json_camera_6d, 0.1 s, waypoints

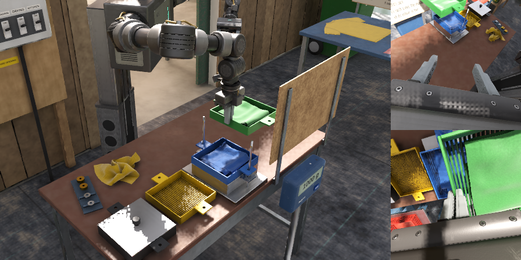R 120 -38 1494, -1 84 54, 70 -38 60, 4. L 144 -395 1856, -13 93 -35, -99 -10 13, 71. Base. Camera 1049, 1 -83 -55
{"right": {"position": [0.120, -0.038, 1.494], "rotation": [-0.716, -0.386, 0.582, 0.698, -0.384, 0.604], "gripper": 0.004}, "left": {"position": [0.144, -0.395, 1.856], "rotation": [-0.082, -0.367, -0.927, -0.988, -0.095, 0.126], "gripper": 0.071}, "base": [0.000, 0.000, 0.000]}

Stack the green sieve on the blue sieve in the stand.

{"right": {"position": [0.096, -0.023, 1.473], "rotation": [-0.712, -0.390, 0.583, 0.702, -0.393, 0.594], "gripper": 0.000}, "left": {"position": [0.144, -0.396, 1.856], "rotation": [-0.084, -0.367, -0.926, -0.987, -0.097, 0.128], "gripper": 0.071}, "base": [0.000, 0.000, 0.000]}
